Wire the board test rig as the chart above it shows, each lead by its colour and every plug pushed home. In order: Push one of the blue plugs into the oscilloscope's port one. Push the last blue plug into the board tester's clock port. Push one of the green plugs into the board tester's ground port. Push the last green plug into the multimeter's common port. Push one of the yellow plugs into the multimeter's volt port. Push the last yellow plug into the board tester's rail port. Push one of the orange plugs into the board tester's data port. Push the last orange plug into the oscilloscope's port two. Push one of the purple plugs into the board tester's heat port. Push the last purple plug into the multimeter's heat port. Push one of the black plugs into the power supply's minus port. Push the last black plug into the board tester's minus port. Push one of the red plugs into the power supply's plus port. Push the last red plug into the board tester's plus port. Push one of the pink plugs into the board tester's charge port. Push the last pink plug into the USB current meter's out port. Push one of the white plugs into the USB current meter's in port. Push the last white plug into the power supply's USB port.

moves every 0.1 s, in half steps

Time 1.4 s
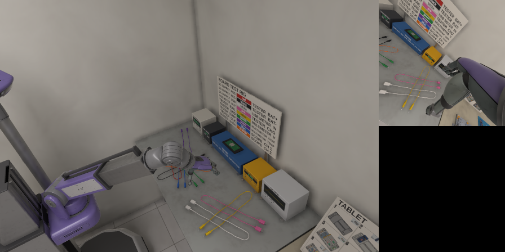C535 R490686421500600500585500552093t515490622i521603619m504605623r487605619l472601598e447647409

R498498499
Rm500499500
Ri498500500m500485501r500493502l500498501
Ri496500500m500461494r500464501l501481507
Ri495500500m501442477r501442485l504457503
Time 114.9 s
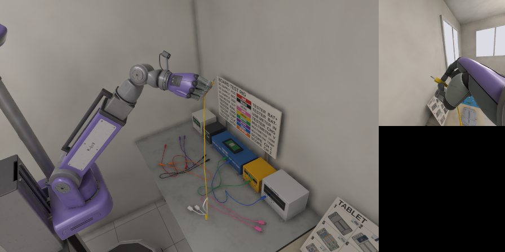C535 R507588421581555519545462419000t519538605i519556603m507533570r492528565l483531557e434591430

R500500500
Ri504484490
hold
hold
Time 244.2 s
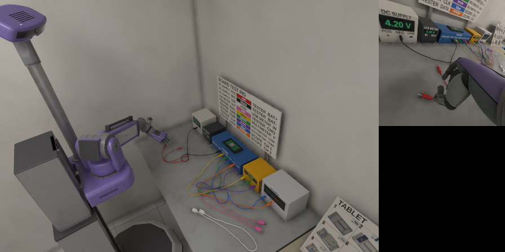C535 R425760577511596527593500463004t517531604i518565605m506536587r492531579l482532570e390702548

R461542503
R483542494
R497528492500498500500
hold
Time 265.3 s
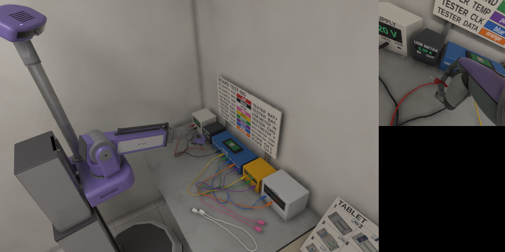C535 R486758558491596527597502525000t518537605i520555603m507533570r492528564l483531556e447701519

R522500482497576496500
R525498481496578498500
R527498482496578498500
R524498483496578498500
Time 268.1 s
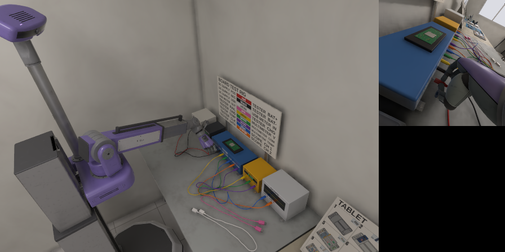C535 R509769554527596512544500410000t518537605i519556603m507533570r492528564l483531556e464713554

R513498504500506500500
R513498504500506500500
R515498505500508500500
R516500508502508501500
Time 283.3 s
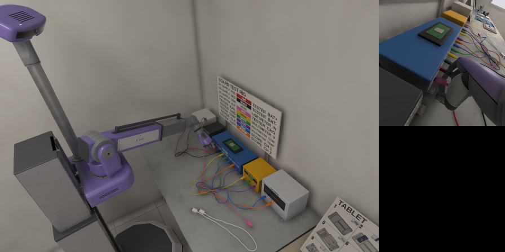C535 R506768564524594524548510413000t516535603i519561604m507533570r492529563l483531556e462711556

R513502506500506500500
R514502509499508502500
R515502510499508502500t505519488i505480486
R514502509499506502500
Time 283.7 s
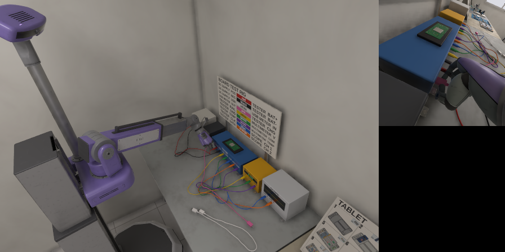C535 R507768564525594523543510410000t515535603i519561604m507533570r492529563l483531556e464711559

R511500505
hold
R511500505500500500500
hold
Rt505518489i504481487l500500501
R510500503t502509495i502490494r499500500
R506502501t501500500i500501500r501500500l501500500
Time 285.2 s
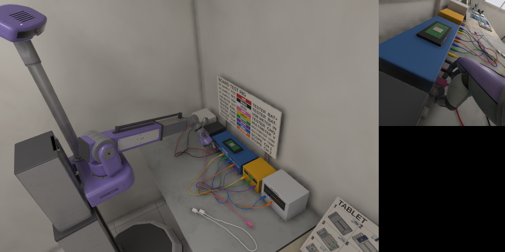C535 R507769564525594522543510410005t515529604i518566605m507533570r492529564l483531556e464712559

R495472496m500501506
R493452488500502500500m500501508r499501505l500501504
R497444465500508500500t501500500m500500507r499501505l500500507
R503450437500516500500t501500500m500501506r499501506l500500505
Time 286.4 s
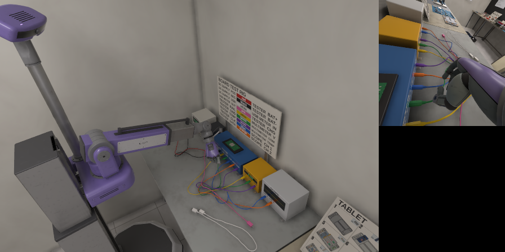C535 R517758513531595506496507400007t517529604i518567605m506536586r492531578l482532570e477702527

R530500368496536500500
R531500366497538501500
R532500369496538503500
R532498369496538503500
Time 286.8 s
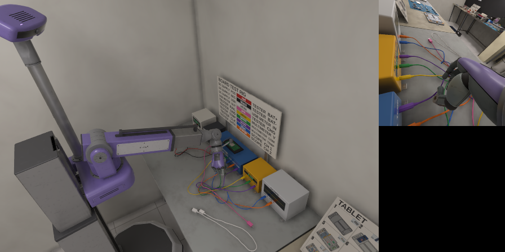C535 R523758487530595497471506404007t517529604i518567605m506536587r492531578l482532570e488702509

R532498369495536502500
R531498366496536500500
R532500369496536500500
R532500369497538501500
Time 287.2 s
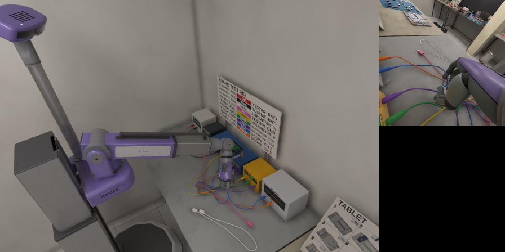C535 R529758461527595488449504414007t517529604i518567605m506536587r492531578l482532570e501703490

R532500369496536503500
R532498369496536503500
R531498371496536503500
R530502377496534503500
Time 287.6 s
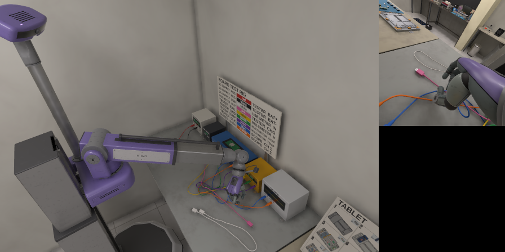C535 R535758436521596481430501429007t517529604i518567605m506536587r492531578l482532570e515704469

R525514397497530501500
R520528421497522501500
R510540456
R501544483500504500500
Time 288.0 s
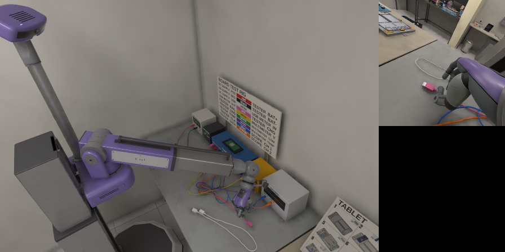C535 R538764422518596477421500438007t517529604i518567605m506536587r492531578l482532570e525709455

R497530496
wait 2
R499498502
hold
R499498502
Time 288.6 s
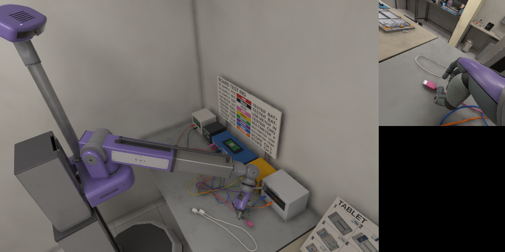C535 R538767422518596477421500438007t517529604i518567605m506536587r492531578l482532570e525712454

R498498504
hold
hold
hold
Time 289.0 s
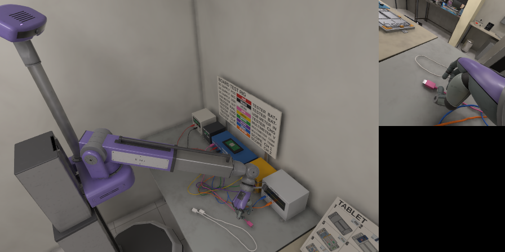C535 R538767423518596477421500438007t517529604i518567605m506536587r492531578l482532570e525712454

R505514489t500499500i500501500
R513530482
R515540478498502499500
R510538485
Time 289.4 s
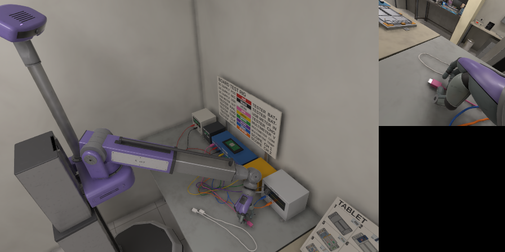C535 R540773419518596477421500439009t517528604i518568605m506537587r492531578l482532570e527716452

R503532493
R501524498
R500514500
hold
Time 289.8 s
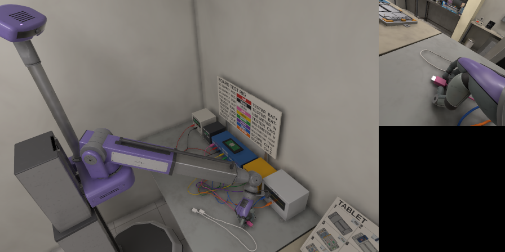C535 R541777419518595476421500439009t517528604i518567605m506537587r492531578l482532570e528721451

hold
R500498500t500501500i500499500
R500496500t500505500i500496500
hold
Ri500496500
Ri501495499
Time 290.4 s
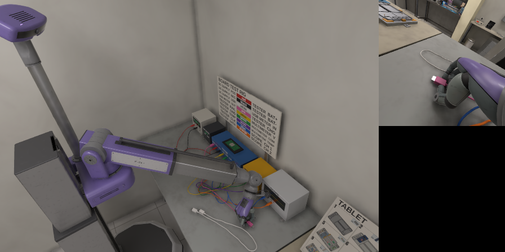C535 R541776419518595476421500439003t517532604i518564605m506537587r492531578l482532570e528721451

hold
Rt501500499i501497498r500500499
Rt502509495i502490494m500498496r500499496l501500498
Rt502517490i503484489l502499496
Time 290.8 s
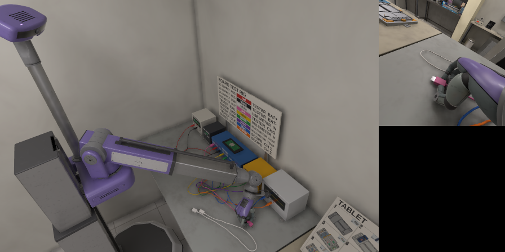C535 R541776419518595476421500439001t518533603i519561604m506536586r492531577l482532570e528721451

Rt502519489i503483488m500498496r500499496
Rt502521488i503482488m500498496r500499496l502500496
Rm500498496r500499496l502500496
Rm500499496r500499496l501499496
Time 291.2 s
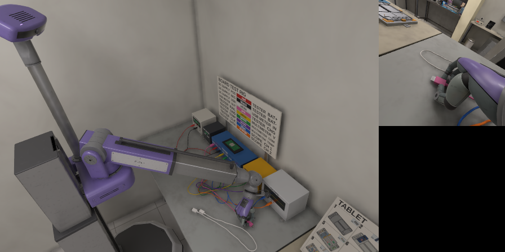C535 R541776419518595476421500439000t518534604i520560603m506533581r492530573l484531564e528721451

Rt503521487m500499496r500499496l501499496
Rm501499496r500499496l500499496
R496500498t503520486m501499496r500499496
Rm500499496r500499496l500500498
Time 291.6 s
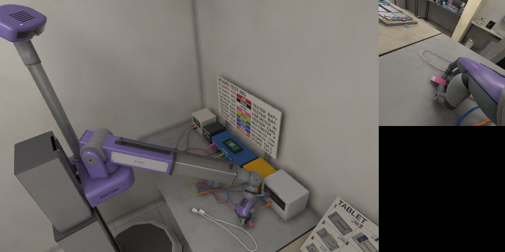C535 R541776419518595476421500439000t518534604i520560603m507532576r492529569l484530559e528721451

Rm500499496r500500496l500501499
hold
Rm500500497r500500497l500501499
hold
R498488499
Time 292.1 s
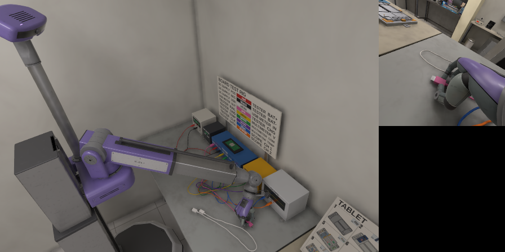C535 R540776419518595476421500439000t518535604i520560604m507532571r492528565l483531557e528721451

R498466499m500501499r500501498
R500438500
R500414500
R492414521500494500500
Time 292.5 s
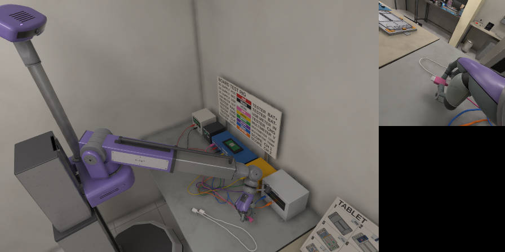C535 R540764419518596477421500439000t518535604i520560604m507532570r492529564l483531556e527712451

R478432556500486500500
R468460591501478498500
R460480612503472499500
R456494621503468499500t503520485i503481488
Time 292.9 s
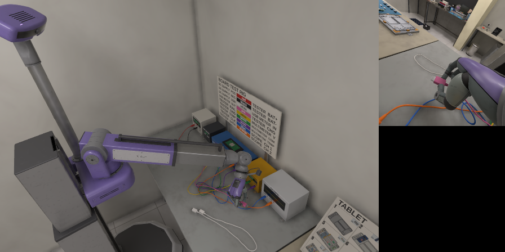C535 R534757437522596481431501427000t518535604i520560604m507533570r492529564l483531556e517703465

R455500622503468499500
R457500623503468499500
R457500623503468499500
R457502623503470499500
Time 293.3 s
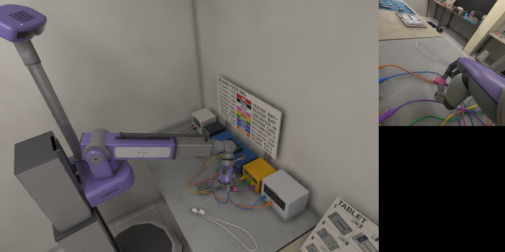C535 R526757461527595487449502414000t518535604i519560604m507533570r492529564l483531556e502702485

R457502623503470499500
R457500622504468500500
R456500621504468500500
R457500622504468500500
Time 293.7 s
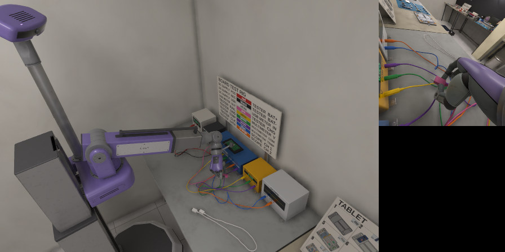C535 R518757485529595494468504405000t518535604i519560604m507533570r492529564l483531556e488702504

R457500622504468500500
R457500623504468500500
R457500623504468500500
R459500622504468500500
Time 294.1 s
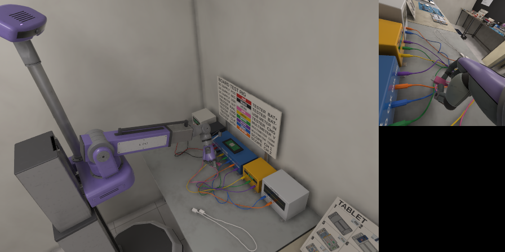C535 R510757509530595502488505401000t518535604i519560604m507533570r492529564l483531556e476702521

R459500622504468500500
R459500622504468500500t502521484
R458500620504470500500
R459500622504468502500
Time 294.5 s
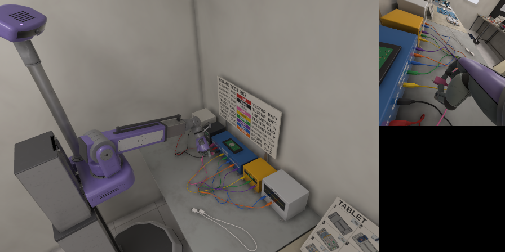C535 R501758534529595509509507401000t518535604i519560604m507533570r492529564l483531556e464702538

R459500622504468502500
R459500622505468503500
R460500621506468501500
R460500621504468502500
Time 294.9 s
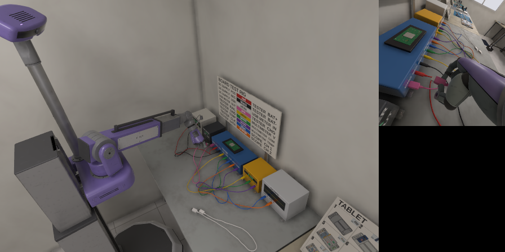C535 R493758558525595517530509405000t518535604i519560604m507533570r492529564l483531556e455702554

R463500620504468502500
R475512603504474502500
R496536573504482500500
R512550544
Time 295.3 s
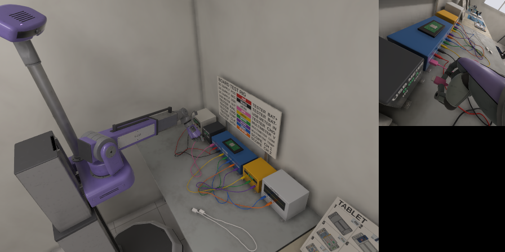C535 R489763576522595522544510411000t518535604i519560604m507533570r492529564l483531556e449704568

R518548522502496501500t503521483i504481488
R514532507
R509516500
hold
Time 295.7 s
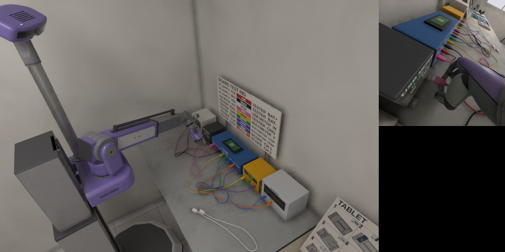C535 R492769578521595522545510411000t518535604i518561604m507533570r492529564l483531556e452711571

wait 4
R501496498
hold
hold
R499498497
hold
hold
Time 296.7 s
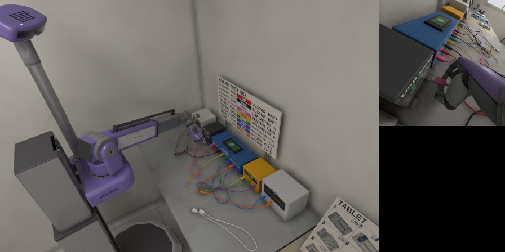C535 R492768578521595522545511411000t518535604i518561604m507533570r492529564l483531556e452710570

R507500503502504496500
R514502509504506495500
R517502510504506495500
R518500509i504481489
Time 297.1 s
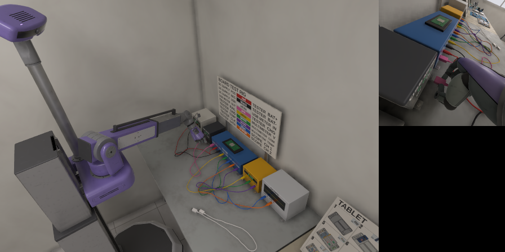C535 R495769580524594523542511410000t518535604i518561604m507533570r492529564l483531556e453711572

R517498506
R513496504
hold
hold
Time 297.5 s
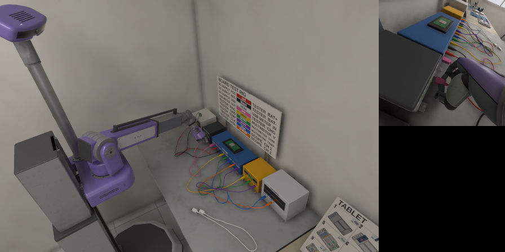C535 R496769581525594523542511410000t517536604i518561605m507533570r492529564l483531556e455711573

hold
hold
R506500501500502500500
R508500502500506500500
R511498505500508500500
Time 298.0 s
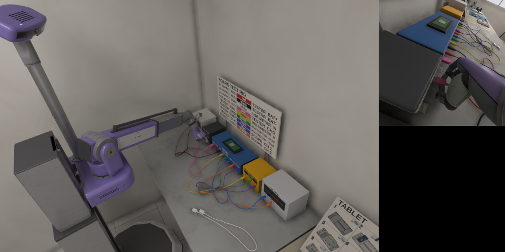C535 R497769581525594523540511409000t516536604i518561605m507533570r492529564l483531556e456712574

R513498506500508500500
R513500506500506500500
R515500505500506500500
R517500506500506500500
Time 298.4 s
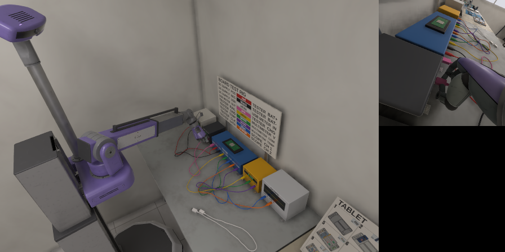C535 R498768582527594521536511407000t515536604i518562605m507533570r492529564l483531556e458712576

R517502506500506500500
hold
R512500503t505518487i505478483
hold
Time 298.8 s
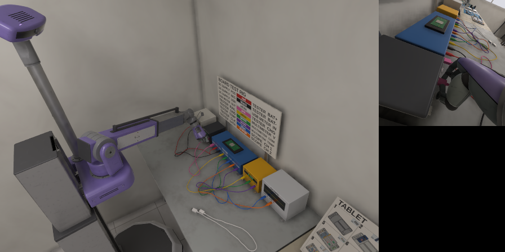C535 R499768582527594521534511406000t514536604i518562605m507533570r492529564l483531556e459712577

hold
R508502502t503510495i502488493
R504502500t501500500i500500501r500500501
R501502498i500501501r500500501
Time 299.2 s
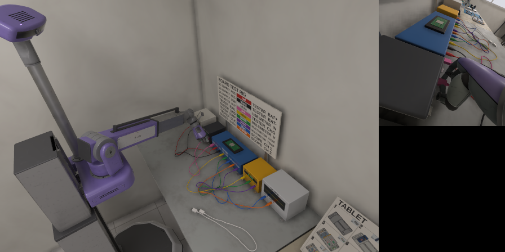C535 R499768582528594521534511407000t514535604i518562606m507533570r493529565l483531556e459712577

R496500498t501499500r500500499
R497500496i500501500r500500499
Rt501499500
Rt500495499i499505500m500500501r500500501
Rt501492501i499506499m500501508r500500505l500500502
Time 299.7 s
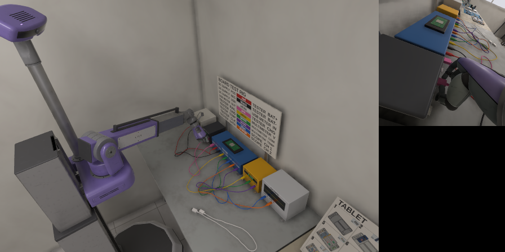C535 R499769582527594521534511407001t515533604i518565606m507533570r493529565l483531557e458712577

Rt502493501i499504499m500501511r499501510l500500509
Rt502497500i500501499m500502511l499500507
R496486498t502500499i500499500m499503508r499502508l499501507
R493464497t501501499m499503506l499502507
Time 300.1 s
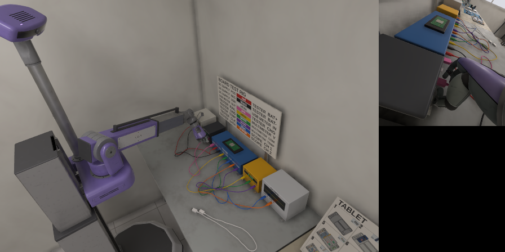C535 R498768582527594521534511407010t517527604i517569605m507534582r492530575l482531564e458711577

R490446480500494500500i500499500m500501503
R485442453500484500500m500501502l500501504
R483456419500468500500m500501502
R483476388498454499500
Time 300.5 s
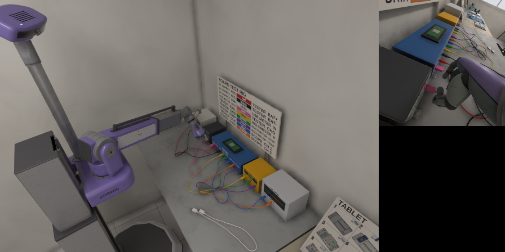C535 R496759574525594523543511411010t517527604i517568605m506536586r491531578l482532570e454703566

R485492369496444498500
R485496360496440498500
R495498362496436498500
R515498367496432498500
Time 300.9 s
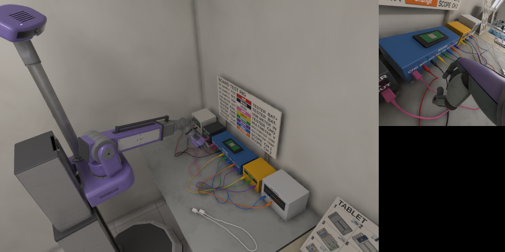C535 R493758549514595529575509434010t517527604i517568605m506537587r491531578l482532570e446701533

R543498377497430496500
R571498388499432497500
R584498389499438497500
R578500384498444495500
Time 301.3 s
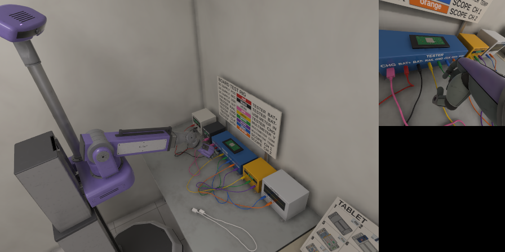C535 R504758527501595532596508474010t517527604i517568605m506537587r491531578l482532570e455700503

R560498376498448495500
R541498369500452496500
R523498365499454497500
R505500365499454497500
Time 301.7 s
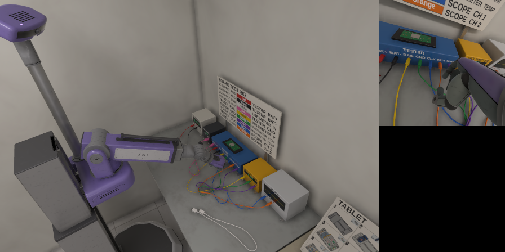C535 R512758502493595530600505507010t517527604i517568605m506537587r491531578l482532570e465701477

R489500366499454497500
R474498368500456496500
R459498372499456497500
R445500378499456497500
